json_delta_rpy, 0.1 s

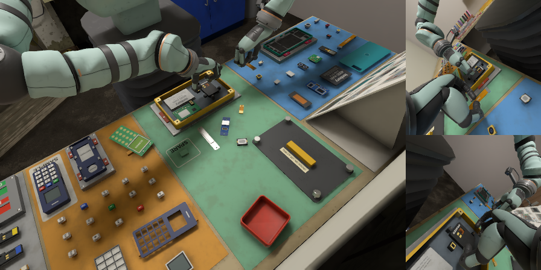R 327 39 34, 1 9 -100, 1 100 9, 25, tips 13 13 90, 13 66 91, 5 36 62. L 356 156 58, 0 0 -100, 0 100 0, 1, tips 15 -28 91, 16 -46 92, 5 -36 58. Base. Camera 771 -242 500, -53 28 -80, 57 82 -9

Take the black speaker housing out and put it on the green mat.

{"right": {"rotation": {"roll": 0.1, "pitch": 0.4, "yaw": 0.2}, "grip": 0.32}, "left": {"position": {"x": -0.1, "y": -0.4, "z": 0.2}, "grip": 0.00}}
